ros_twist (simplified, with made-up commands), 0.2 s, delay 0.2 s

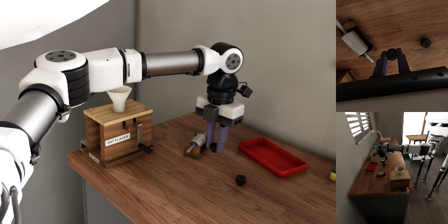R 837 -163 877, -1 0 -100, -45 -89 1, 22. Base. Camera 102 -248 1261, 89 26 -38, 30 -95 5

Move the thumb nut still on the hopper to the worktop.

twist: {linear: {x: 0.000, y: -0.008, z: -0.076}, angular: {x: 0.00, y: 0.00, z: -0.09}}
gripper: {position: 0.000}
cmd_vel: {linear: {x: 0.000, y: 0.000}, angular: {z: 0.00}}
